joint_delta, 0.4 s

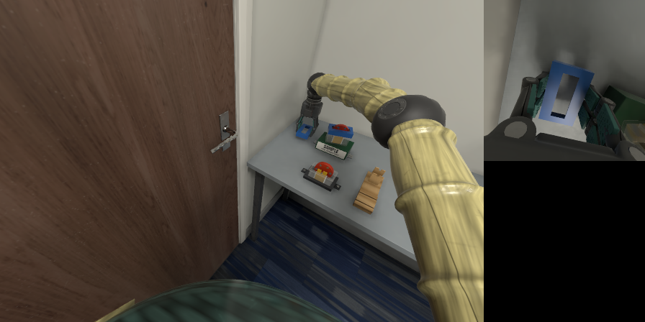R joints 104 -7 39 36 -38 -75 39, 1000 71 44, 0 0 -100, -18 -98 0, 58. Torso joints 528. Camera 126 34 582, 67 30 -68, 41 -91 0

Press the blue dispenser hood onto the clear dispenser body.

R565540538591473490370490
